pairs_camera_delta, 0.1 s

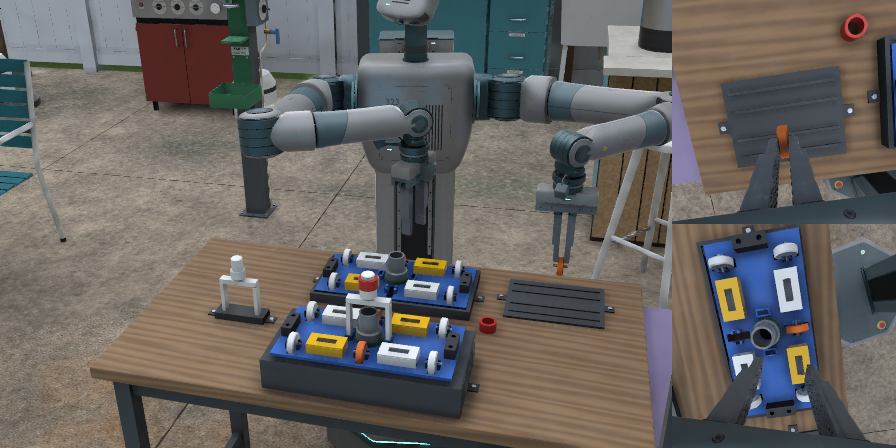R 183 0 1888, 4 90 43, 56 -38 74, 55. L 510 72 1813, 4 90 44, -96 -9 27, 13. Base. Camera 994, -4 -90 -44

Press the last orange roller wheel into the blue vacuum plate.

R: position x=-63 y=-8 z=-25 rotation rx=+0.5 ry=+10.3 rz=+5.0 | L: position x=-70 y=+6 z=-6 rotation rx=-0.1 ry=-0.1 rz=+0.2 grip=-13 | base forward=+0 left=+0 turn_left=+0.0
